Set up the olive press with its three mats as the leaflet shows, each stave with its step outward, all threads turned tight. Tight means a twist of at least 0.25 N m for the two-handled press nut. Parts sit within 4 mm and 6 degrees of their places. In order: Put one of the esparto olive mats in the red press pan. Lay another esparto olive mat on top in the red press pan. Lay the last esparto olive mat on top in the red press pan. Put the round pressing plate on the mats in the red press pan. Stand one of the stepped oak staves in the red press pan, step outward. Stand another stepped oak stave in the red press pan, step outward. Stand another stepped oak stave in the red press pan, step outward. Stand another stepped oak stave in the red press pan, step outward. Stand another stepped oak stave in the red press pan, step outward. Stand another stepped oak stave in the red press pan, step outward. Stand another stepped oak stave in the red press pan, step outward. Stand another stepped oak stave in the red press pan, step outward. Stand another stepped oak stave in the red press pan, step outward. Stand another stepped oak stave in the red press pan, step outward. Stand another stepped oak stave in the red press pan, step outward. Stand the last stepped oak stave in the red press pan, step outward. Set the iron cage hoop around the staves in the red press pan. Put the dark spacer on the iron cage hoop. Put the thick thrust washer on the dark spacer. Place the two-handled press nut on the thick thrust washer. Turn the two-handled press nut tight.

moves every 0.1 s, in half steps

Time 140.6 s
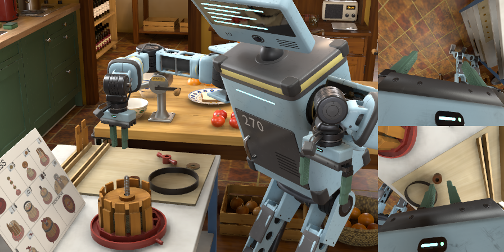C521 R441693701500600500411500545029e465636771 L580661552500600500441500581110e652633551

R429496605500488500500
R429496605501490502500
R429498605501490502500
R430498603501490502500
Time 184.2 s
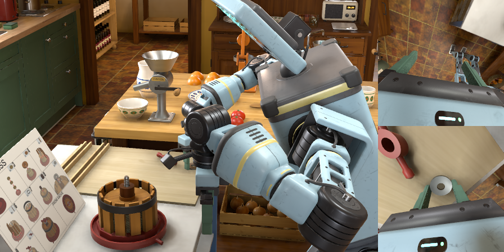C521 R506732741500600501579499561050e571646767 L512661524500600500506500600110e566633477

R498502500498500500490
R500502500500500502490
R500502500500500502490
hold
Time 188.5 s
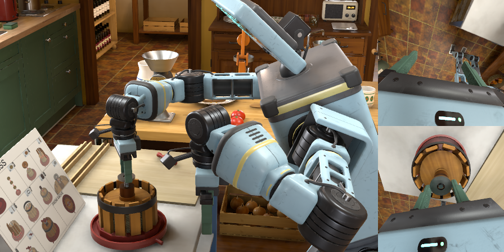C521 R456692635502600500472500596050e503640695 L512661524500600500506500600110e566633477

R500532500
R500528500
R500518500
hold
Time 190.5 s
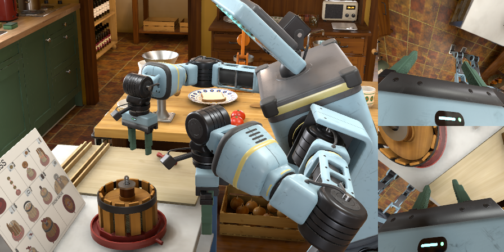C521 R464687675500600501418500557054e514637728 L512661524500600500506500600110e566633477

R527528623500440500500
R527530623500440500500
R525532620500440500500
R525532620500440500500
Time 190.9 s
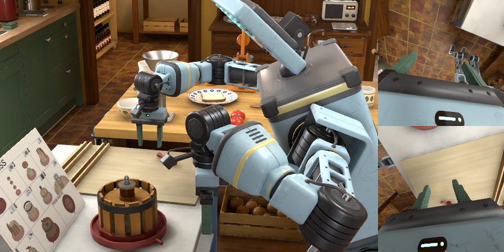C521 R470693701500600501401500517054e528641746 L512661524500600500506500600110e566633477

R525532622500440500500e573502560
R525532620500440500500e570500551
R525532618500440500500e568502543
R527534623502440500500
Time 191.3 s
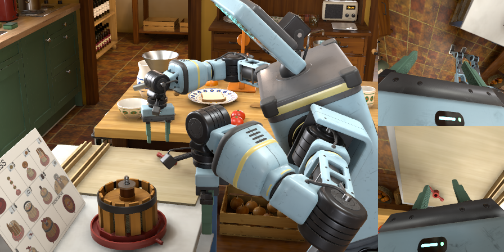C521 R476700727500600500404500472054e544641757 L512660524500600500506500600110e566634477

R525536622502440500500
R524534614500442500500
R522540595500452500500
R513554563500468500500
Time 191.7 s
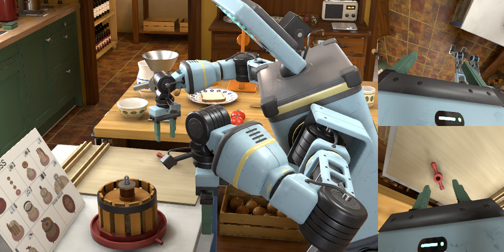C521 R481708749500600500421500439054e555643763 L512661524500600500506500600110e566633477

R507562532500482500500
R502562513
R500544502
hold
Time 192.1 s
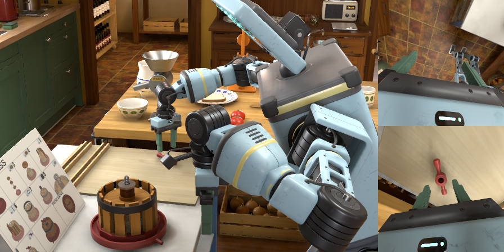C521 R481720752500600500424500435054e555646762 L512661524500600500506500600110e566633477

R500502500
hold
hold
R498518500
R498536498
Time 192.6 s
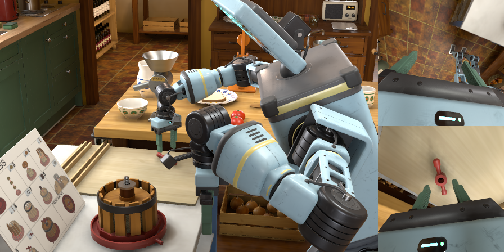C521 R481721752500600500424500435054e555647762 L512661524500600500506500600110e566633477

R500544498
R500540500
R500538500e492504497
R502534500e492504497
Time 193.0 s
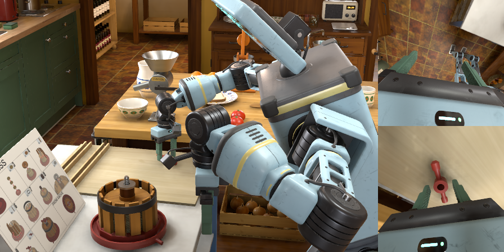C521 R481730752500600500424500435054e553649761 L512661524500600500506500600110e566634477

R500518500
R500506500
hold
R500500500500500500460
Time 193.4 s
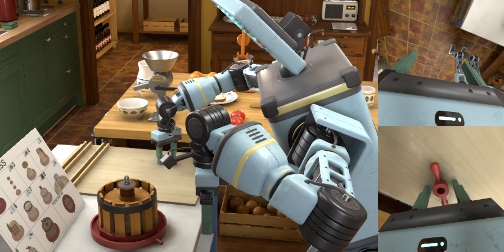C521 R481732752500600500424500435054e552650761 L512661524500600500506500600110e566634477

R500500500500500500460
R500500500500500500460
R500500500500500500464
hold
hold
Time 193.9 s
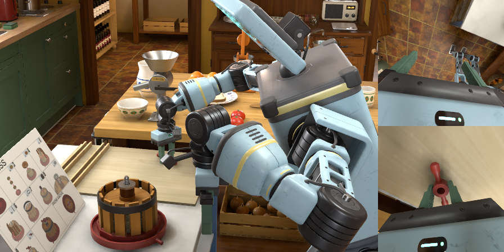C521 R481732752500600500424500435033e552650761 L512661524500600500506500600110e566634477

R500472500
R500442498
R497420491500502502500
R494420477500508500500
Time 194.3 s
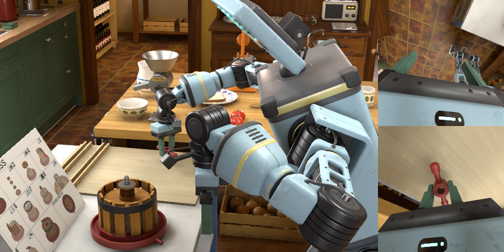C521 R481722751500600500424500435033e554647762 L512661524500600500506500600110e566634477

R484430444500518498500
R473446412500528498500
R469460391500534500500
R468464385500538500500e441496469
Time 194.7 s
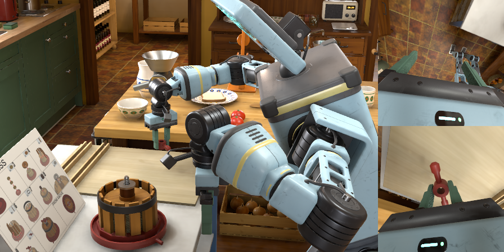C521 R476710735500600500413500451033e548645760 L512661524500600500506500600110e566634477

R467466380498540500500e434492462
R467466380498540500500
R468468383500540500500
R467466380500540500500
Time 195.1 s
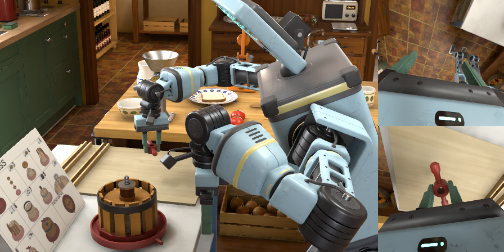C521 R469703709500600500402500479033e533644750 L512661524500600500506500600110e566633477

R466468382498540500500
R467466380498540500500
R467466380500540500500e433484421
R467466380500540500500
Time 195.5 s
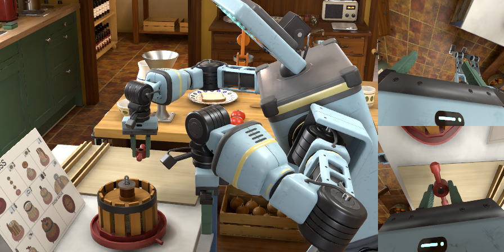C521 R461696683500600500400500508033e518642735 L512661524500600500506500600110e566633477

R466466382500540500500
R466466382500538502500
R468468385500538502500
R472470395500536500500
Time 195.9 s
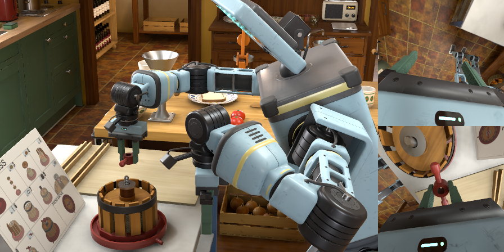C521 R454689658500600500407500536033e507639714 L512661524500600500506500600110e566633477

R476476418500528500500
R482482442500518502500
R491492470500510502500
hold
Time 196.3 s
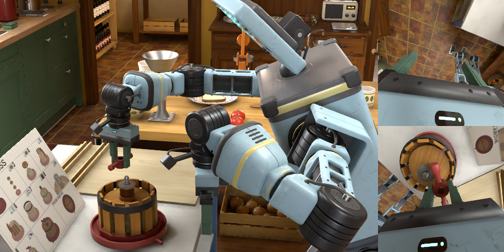C521 R451686645500600500414500550033e504637700 L512661524500600500506500600110e566633477

hold
hold
hold
R500498500
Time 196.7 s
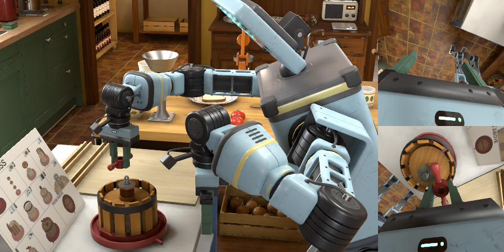C521 R450686645500600500414500550033e504637700 L512661524500600500506500600110e566633477

R506500489
R518504467500500498500
R525508454
R524510456500500498500
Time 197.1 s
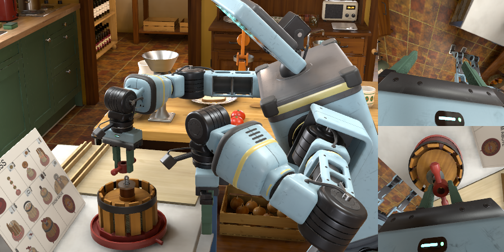C521 R454687638500600500414500550033e503637697 L512661524500600500506500600110e566633477

R515514472
R508520487498500500500
R502520498498504500500
R500512502500510500500
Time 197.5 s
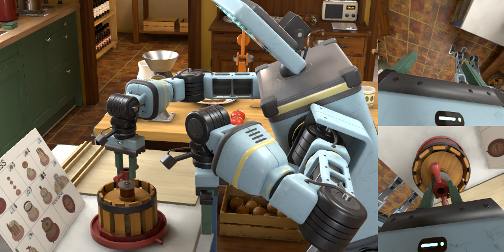C521 R456690636500600500415500552033e503639696 L512661524500600500506500600110e566633477

R500506500500522498500
R500506500498536498500
R500506500498554498500
R500504500498570498500
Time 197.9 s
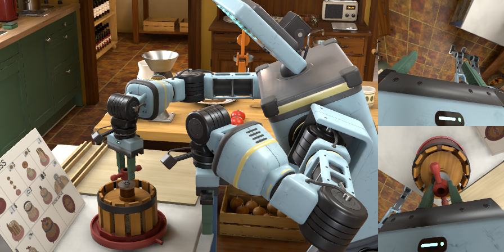C521 R456690635500600500435500576033e503640696 L512661524500600500506500600110e566633477

R500504500498582498500
R500504500498590498500
R500504500498594498500
R498504500496594497500
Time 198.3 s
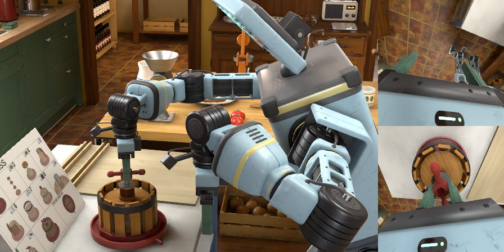C521 R456691635500600500495500600033e503640696 L512661524500600500506500600110e566633477

R498504500496586499500
R498504500496574499500
R498502500496558499500
R498502500496542499500
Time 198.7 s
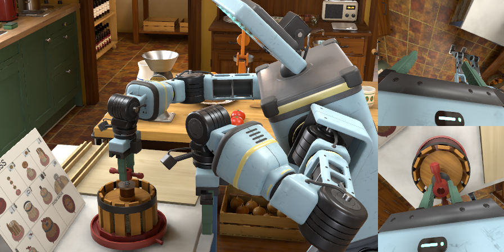C521 R456691635500600500543500590033e503641695 L512661524500600500506500600110e566633477

R500504502498528500513
hold
R500502500
hold
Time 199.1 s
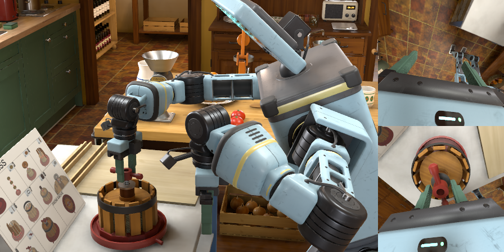C521 R455691636500600500551500586046e503641696 L512661524500600500506500600110e566633477

R500490498
R500476500
R500464500
R500464500502500500500
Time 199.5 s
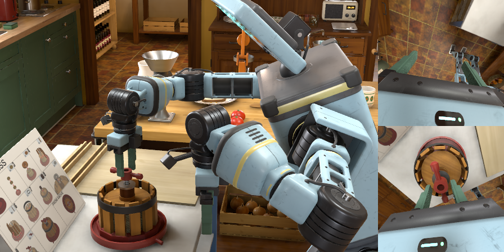C521 R456686636500600499551501586046e503639696 L512661524500600500506500600110e566633477

R500476500
R500488500
hold
hold
hold
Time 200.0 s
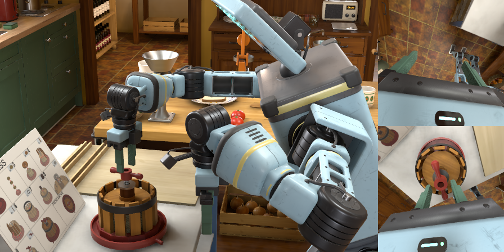C521 R456683636500600500551500586046e503637695 L512661524500600500506500600110e566633477

hold
R488502486500500500460
R479502470500500500460
R476500461500500500460
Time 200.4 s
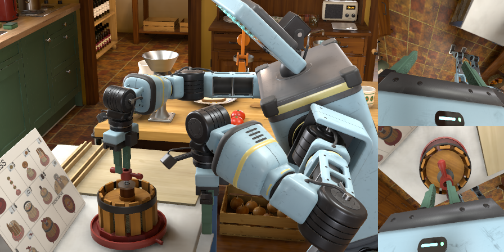C521 R453684631500600500551500586020e502637691 L512661524500600500506500600110e566633477

R476502461500500500472
R481514470
R487528479
R494536491
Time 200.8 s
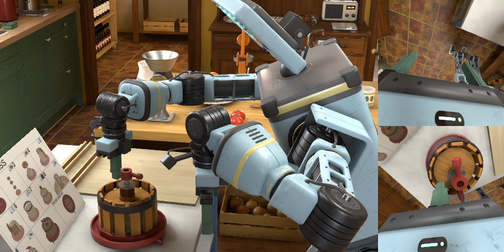C521 R449687626500600500550500586000e502637681 L512661524500600500506500600110e566633477

R493536503
R478522535
R463508569
R486502589
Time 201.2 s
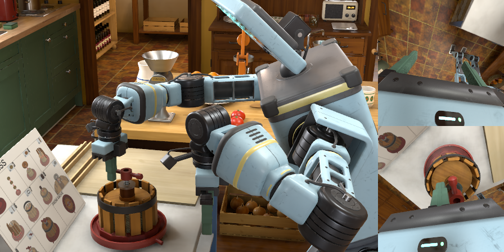C521 R444691635500600500551500586000e502640684 L512661524500600500506500600110e566633477

R525502586
R564502564
R588500532
R591502490
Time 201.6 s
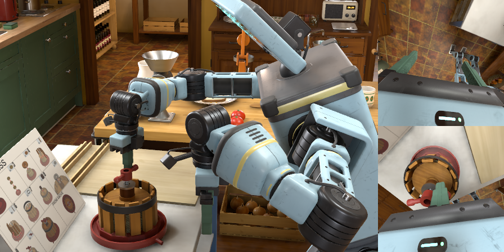C521 R458692646499600500551501586000e505642705 L512661524500600500506500600110e566633477

R580502449e500500502
R545502419
R507500406
R460498420
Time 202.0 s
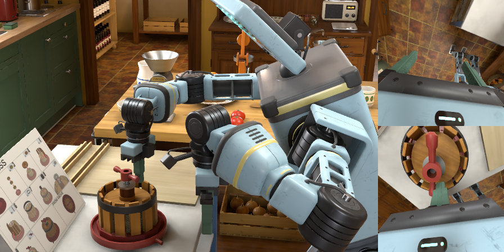C521 R464692629500600500551500586000e503642698 L512661524500600500506500600110e566634477

R427500442
R411500484
R413500523
R435500566
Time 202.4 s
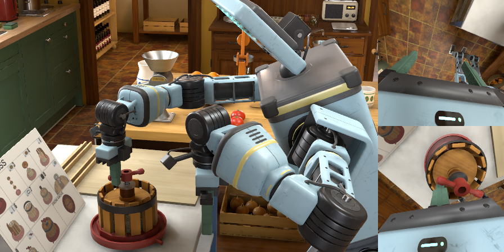C521 R447692628501600500550499586000e502640681 L512661524500600500506500600110e566634477

R466500589
R508500593
R549502576
R582502543
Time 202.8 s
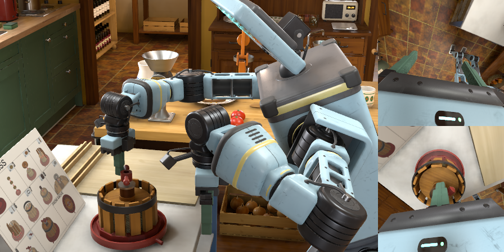C521 R452692645500600500551500586000e503641699 L511661524500600500506500600110e566634477

R594502507
R582502460
R557502429
R518502410
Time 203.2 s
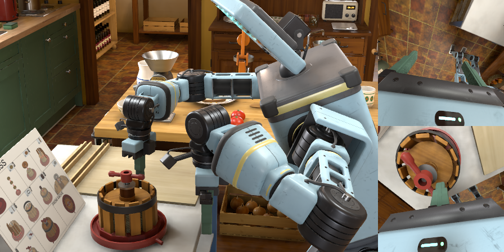C521 R466693636499600500551500586000e504642704 L511661524500600500506500600110e566634477

R479500411
R441500434
R417500467
R411500508
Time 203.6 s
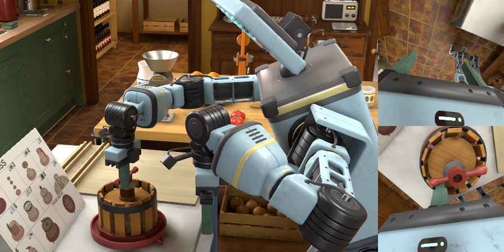C521 R453693625501600500551499586000e502641685 L512661524500600500506500600110e566634477

R421498547
R451500579
R487500593
R534502583e508490613
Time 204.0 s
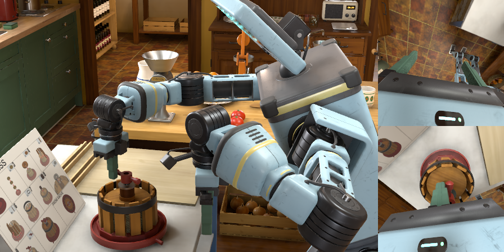C521 R446693641500600500551500586000e502640690 L511661524500600500506500600110e566634477

R570502561e516484615
R591502523
R593500482
R570502439
